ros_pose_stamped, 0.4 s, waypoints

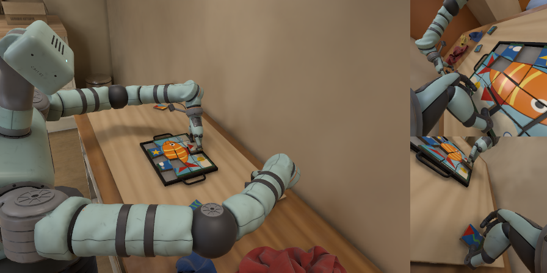R 687 -202 27, 0 0 -100, 44 90 0, 27, tips 13 12 91, 13 66 91, 5 36 62. L 616 75 46, 0 0 -100, 11 99 0, 27, tips 13 -12 91, 13 -66 92, 6 -38 53. Base. Camera 190 -632 627, 47 70 -54, 86 -50 10
right_pose: {position: {x: 0.6867, y: -0.2022, z: 0.0269}, orientation: {x: -0.228, y: -0.974, z: 0.000, w: 0.000}}
right_gripper: {position: 0.0266}
right_thumb: {thumb_x: 0.0129, thumb_y: 0.0121, thumb_z: 0.0907}
right_index: {index_x: 0.0133, index_y: 0.0663, index_z: 0.0912}
right_middle: {middle_x: 0.0053, middle_y: 0.0364, middle_z: 0.0620}
left_pose: {position: {x: 0.6161, y: 0.0746, z: 0.0460}, orientation: {x: 0.055, y: 0.999, z: -0.001, w: 0.001}}
left_gripper: {position: 0.0274}
left_thumb: {thumb_x: 0.0133, thumb_y: -0.0122, thumb_z: 0.0911}
left_index: {index_x: 0.0130, index_y: -0.0665, index_z: 0.0916}
left_middle: {middle_x: 0.0056, middle_y: -0.0379, middle_z: 0.0529}
base: {forward: 0.0000, left: 0.0000, turn_left: 0.000}

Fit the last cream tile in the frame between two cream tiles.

right_pose: {position: {x: 0.6868, y: -0.2025, z: 0.0269}, orientation: {x: -0.228, y: -0.974, z: 0.000, w: 0.000}}
right_thumb: {thumb_x: 0.0125, thumb_y: 0.0117, thumb_z: 0.0906}
right_index: {index_x: 0.0125, index_y: 0.0662, index_z: 0.0912}
right_middle: {middle_x: 0.0053, middle_y: 0.0367, middle_z: 0.0617}
left_pose: {position: {x: 0.6165, y: 0.0760, z: 0.0394}, orientation: {x: 0.059, y: 0.998, z: -0.002, w: -0.004}}
left_gripper: {position: 0.0120}
left_thumb: {thumb_x: 0.0133, thumb_y: -0.0184, thumb_z: 0.0899}
left_index: {index_x: 0.0140, index_y: -0.0599, index_z: 0.0897}
left_middle: {middle_x: 0.0056, middle_y: -0.0379, middle_z: 0.0528}
base: {forward: -0.0001, left: 0.0002, turn_left: 0.000}
